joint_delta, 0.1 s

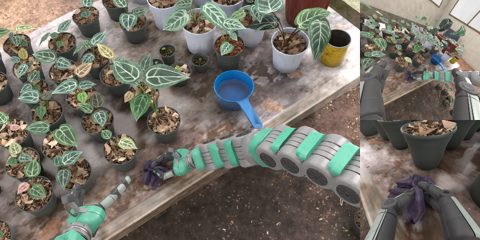R joints -30 30 2 13 111 10 -46, 769 324 23, 40 72 -56, 87 -48 0, 0, tips 0 -8 146, 12 3 147, -12 4 146. L joints 38 12 26 26 35 17 -12, 601 488 370, 79 -48 -39, -33 -86 39, 126, tips 0 75 145, 12 -74 147, -12 -74 147. Camera 90 400 1355, 52 -14 -84, -36 -93 -7

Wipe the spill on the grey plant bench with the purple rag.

R514497512507480508487500t500530481i500475485m500478488
